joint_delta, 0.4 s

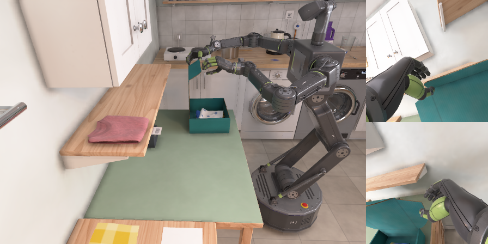R joints 92 50 -94 72 120 -18 30, 698 -219 1135, 29 79 -54, 96 -23 18, 32, tips 15 23 124, 21 70 125, 4 70 125, -12 70 121, -28 72 109. L joints 76 39 -76 114 -12 -71 94, 619 109 1198, 86 -13 -49, -51 -14 -85, 32, tips 15 -23 124, 21 -70 125, 4 -70 125, -12 -71 122, -28 -72 109. Torso joints 459. Base. Camera 668 1381 1625, 6 -86 -51, -100 -5 -3

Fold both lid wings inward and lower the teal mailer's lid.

R500500500499500500500501t500500500i500500500m500500500r500500500l500500500 L494609558514662620531499t500500500i500500500m500500500r500500500l500500500 B500500500
